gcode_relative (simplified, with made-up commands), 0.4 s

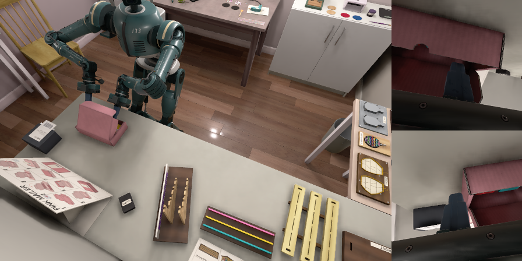R 437 -134 69, 65 15 -74, -21 98 1, 0. L 448 57 72, 83 6 -55, -7 100 1, 0. Base. Camera 868 756 976, -50 -24 -83, -45 89 1

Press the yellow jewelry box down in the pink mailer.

T1 G91 G1 X-30.7 Y13.3 Z26.1 A-3.4 B12.7 C-8.1 S0.0
T2 G91 G1 X-28.0 Y37.4 Z19.1 A-0.7 B11.7 C0.2 S0.4
